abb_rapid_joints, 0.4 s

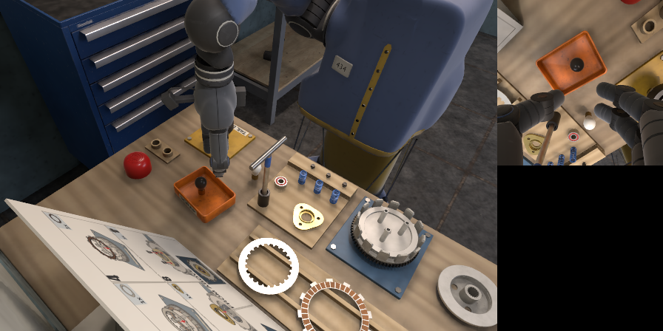R joints 138 17 -117 101 -71 42 -60, 706 -12 108, 0 0 -100, -64 -77 0, 40, tips 0 -32 177, 15 30 178, -15 30 178. Torso joints 379. Base. Camera 1027 332 598, -52 -43 -74, -67 74 4
MoveAbsJ [138.4,17.4,-117.4,101.2,-70.9,42.3,-60.4], vmax, fine, tool0;
g_MoveTo 39.7;
Set_thumb [0.0,-32.0,176.7];
Set_index [15.2,30.2,177.9];
Set_middle [-15.2,30.3,177.9];
Set_torso [379.3];
Set_base [0.0,0.0,0.0];

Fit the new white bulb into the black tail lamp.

MoveAbsJ [139.6,17.5,-116.1,105.0,-69.1,42.5,-38.3], vmax, fine, tool0;
g_MoveTo 39.8;
Set_thumb [0.0,-31.5,176.3];
Set_index [15.2,30.4,177.7];
Set_middle [-15.2,30.5,177.7];
Set_torso [380.2];
